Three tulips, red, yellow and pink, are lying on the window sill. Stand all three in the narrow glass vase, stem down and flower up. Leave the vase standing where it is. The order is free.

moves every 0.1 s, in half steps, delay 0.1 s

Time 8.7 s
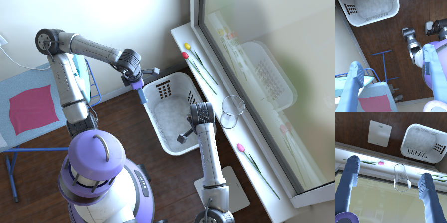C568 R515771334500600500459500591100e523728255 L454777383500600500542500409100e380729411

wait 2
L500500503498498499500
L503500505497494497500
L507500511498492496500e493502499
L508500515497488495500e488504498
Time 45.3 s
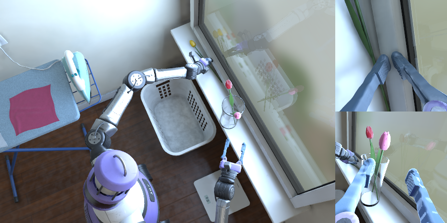C568 R557828344527492596596506473054e529862218 L535884481551558563551420532004e439822417

L500522500501502498500
L499518502
L499514502
L501510498
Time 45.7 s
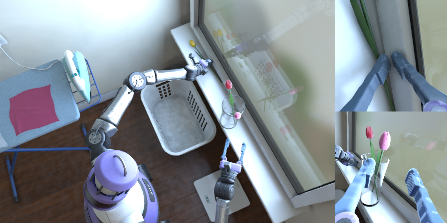C568 R557828344527492596596506473054e529862218 L535889481552558563551420531004e439825416

L502506488
L506504474
L512502455
L516502438e503488500
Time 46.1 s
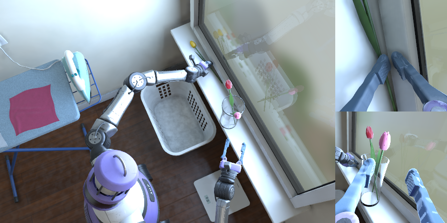C568 R557828344527492596596506473054e529862218 L536889477552557563551420531004e439825416

L519502422e507488498
L521502416e510488495
L520502420
L518502429
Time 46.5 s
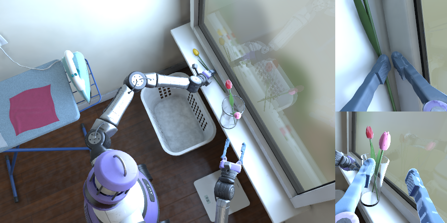C568 R557828344527491596596506473054e529862217 L541889460552557563551420531004e441822416

L514502446
L510500467
L504494485
L500484497
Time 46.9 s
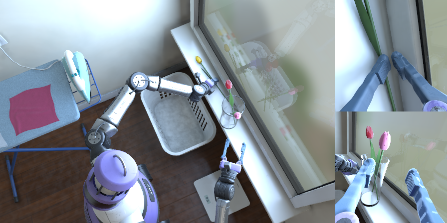C568 R557828344527492596596506473054e529862217 L543889450552558563551420531004e442822415

L492470509
L485458521497500500540
L466458540492504504540
L452466557485508508540
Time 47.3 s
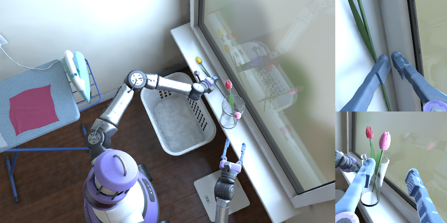C568 R557828344527492596596506473054e529862217 L541882453552559562551421532004e436817418

L443480567481510510540
L440490567478512510540
L439496569477514512540
L440496567477514512540
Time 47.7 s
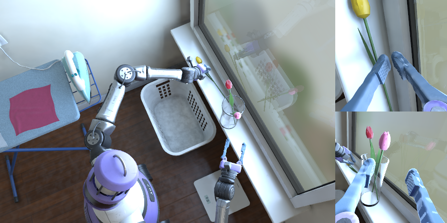C568 R557828344527492596596506473054e529862217 L528878468552571548560430539007e425815422

L451498555481512510540
L461500543485510508532
L471500531488508508500
L480500520490504505500
